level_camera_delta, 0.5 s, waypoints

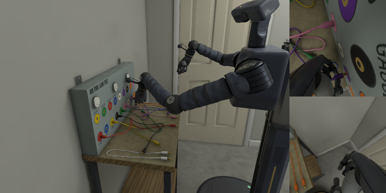R 262 319 1298, -14 85 -50, -40 42 82, 11, tips 17 28 106, 17 66 108, 6 43 74, -10 40 66, -22 39 60. L -84 443 1145, -27 45 85, 9 -87 49, 1, tips 17 -36 106, 18 -58 108, 7 -46 62, -10 -43 56, -22 -42 51. Base. Camera 1369, -2 35 94, 100 5 0

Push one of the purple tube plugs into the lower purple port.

R499501500500500500499t500499500i500500500m500500500l500500500 L494498496500496501499t505473481i506525480m500500500r500499499l500500500 B500500500
